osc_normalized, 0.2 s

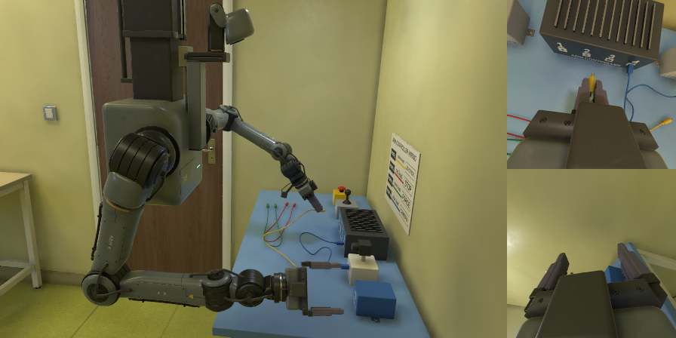R 498 -198 202, 99 10 3, 8 -45 -89, 94. L 485 503 140, 60 1 -80, 2 -100 0, 11. Base. Camera 388 -1035 720, -11 96 -27, 99 12 2

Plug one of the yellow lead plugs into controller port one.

[0.000, 0.000, 0.000, 0.000, 0.000, 0.000, -1.00, 0.088, 0.250, -0.032, 0.003, -0.004, -0.029, 1.00, 0.000, 0.000, 0.000]
